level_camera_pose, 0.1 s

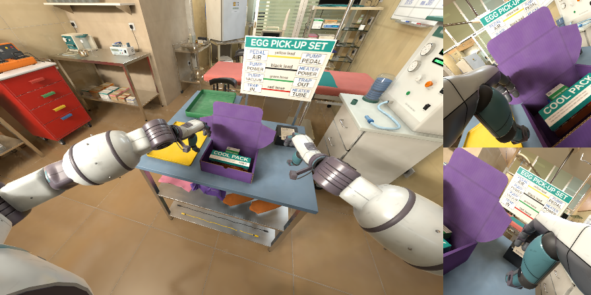R 294 479 466, 0 85 52, 3 -52 85, 60, tips 22 18 153, 30 98 155, 6 98 155. L -92 488 548, 20 93 30, -45 36 -82, 70, tips 21 -13 153, 30 -104 155, 6 -103 155. Base. Head 16 44. Camera 636, 0 69 72, 100 0 0
R573620366500585552503448585060t500500500i500500500m500500500 L477622387520593530455536418070t500500500i500500500m500500500 B500500500 E500500

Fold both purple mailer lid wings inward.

R574621372498577563498437577061t500499500 L467621394529587539453548426071
